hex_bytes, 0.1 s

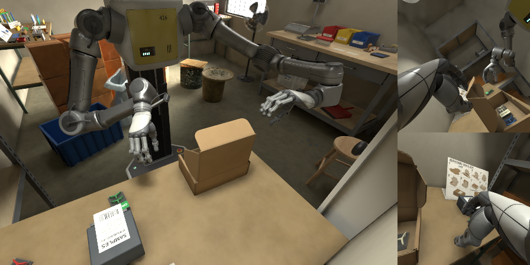R -146 488 481, 27 91 -30, -21 -25 -95, 65, tips 12 10 134, 25 92 136, 7 91 135, -11 92 132. L 250 365 549, -69 67 -27, 62 75 24, 55, tips 13 -15 134, 25 -87 135, 6 -86 135, -12 -88 131. Base. Camera 618, 2 63 78, 100 -3 0

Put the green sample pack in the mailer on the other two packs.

79B8917F87E38068E75D98008008008008008008008008008008008007FE7FD803800800800774800800800800800800800800800800800800800800800
